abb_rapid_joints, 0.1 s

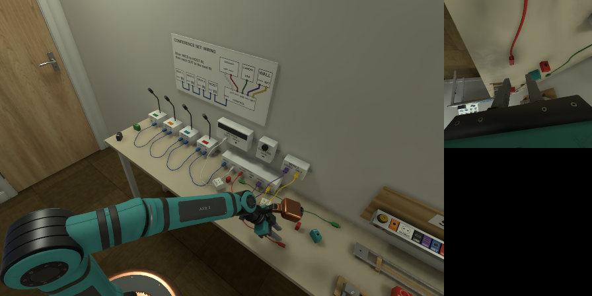R joints 11 -4 121 -54 37 80, 662 -230 74, 44 -58 -68, 81 59 1, 32. Base. Camera 180 -367 880, 53 54 -65, 74 -67 5
MoveAbsJ [11.2,-4.3,121.2,-53.5,37.2,79.6], vmax, fine, tool0;
g_MoveTo 31.9;
Set_base [0.0,0.0,0.0];

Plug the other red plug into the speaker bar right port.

MoveAbsJ [11.6,-2.9,121.6,-56.2,37.7,83.5], vmax, fine, tool0;
Set_base [-0.1,0.0,0.0];
